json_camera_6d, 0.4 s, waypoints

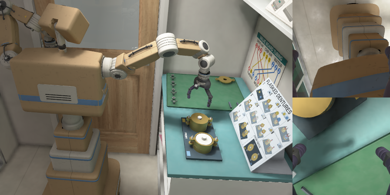R 290 16 1363, -5 83 56, -79 -38 49, 106, tips 0 -61 146, 0 61 147. L -546 -174 1477, -4 82 57, 100 7 -3, 126, tips 0 75 146, 0 -74 147. Base. Camera 895, 4 -82 -57
{"right": {"position": [0.290, 0.016, 1.363], "rotation": [-0.617, 0.413, -0.670, -0.785, -0.378, 0.490], "gripper": 0.106, "thumb": [0.000, -0.061, 0.146], "index": [0.000, 0.061, 0.147]}, "left": {"position": [-0.546, -0.174, 1.477], "rotation": [0.062, -0.568, 0.821, 0.997, 0.072, -0.026], "gripper": 0.126, "thumb": [0.000, 0.075, 0.146], "index": [0.000, -0.074, 0.147]}, "base": [0.000, 0.000, 0.000]}

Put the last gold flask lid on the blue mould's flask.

{"right": {"position": [0.300, -0.055, 1.512], "rotation": [-0.624, 0.418, -0.660, -0.780, -0.383, 0.495], "gripper": 0.105, "thumb": [0.000, -0.062, 0.146], "index": [0.000, 0.060, 0.146]}, "left": {"position": [-0.547, -0.174, 1.477], "rotation": [0.062, -0.567, 0.821, 0.997, 0.071, -0.026], "gripper": 0.126, "thumb": [0.000, 0.075, 0.146], "index": [0.000, -0.074, 0.147]}, "base": [0.000, 0.000, 0.000]}
